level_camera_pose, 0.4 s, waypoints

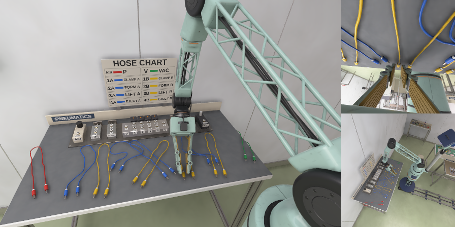R 97 686 561, 6 64 -77, 100 0 8, 23. Base. Camera 721, 3 56 83, 100 -5 0
R524672390506564423600500508023 B500500500

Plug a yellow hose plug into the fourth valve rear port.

R524673390505564424600501508023
